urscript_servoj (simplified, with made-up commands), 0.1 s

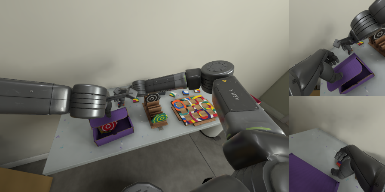R joints 95 35 -112 96 49 -31 86, 566 -48 64, 4 39 -92, 98 17 11, 36, tips 15 21 124, 21 73 126, 4 72 125, -12 73 122, -28 75 109. L joints 117 19 -105 123 -117 81 -73, 416 1 188, 11 -1 -99, -99 3 -11, 36, tips 15 -22 124, 21 -73 125, 4 -72 125, -13 -73 122, -28 -74 109. Torso joints 291. Base. Camera 92 -31 546, 67 -27 -69, -36 -93 2
right: servoj([1.6503, 0.6023, -1.9499, 1.6706, 0.8520, -0.5442, 1.4988])
right: rq_move(159)
right: set_thumb([0.015, 0.021, 0.124])
right: set_index([0.021, 0.073, 0.126])
right: set_middle([0.004, 0.072, 0.125])
right: set_ring([-0.012, 0.073, 0.122])
right: set_little([-0.028, 0.075, 0.109])
left: servoj([2.0492, 0.3275, -1.8393, 2.1439, -2.0408, 1.4163, -1.2742])
left: rq_move(160)
left: set_thumb([0.015, -0.022, 0.124])
left: set_index([0.021, -0.073, 0.125])
left: set_middle([0.004, -0.072, 0.125])
left: set_ring([-0.013, -0.073, 0.122])
left: set_little([-0.028, -0.074, 0.109])
set_torso([0.291])
set_base([0.000, 0.000, 0.0000])

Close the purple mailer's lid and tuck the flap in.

right: servoj([1.6302, 0.5724, -1.9382, 1.6519, 0.8364, -0.5506, 1.5097])
right: rq_move(158)
right: set_thumb([0.015, 0.022, 0.124])
left: servoj([2.0137, 0.2836, -1.8965, 2.2287, -2.1795, 1.4820, -1.1201])
left: rq_move(159)
left: set_thumb([0.015, -0.021, 0.124])
left: set_index([0.021, -0.072, 0.126])
left: set_ring([-0.012, -0.073, 0.121])
left: set_little([-0.028, -0.075, 0.109])
set_base([0.000, 0.000, 0.0001])
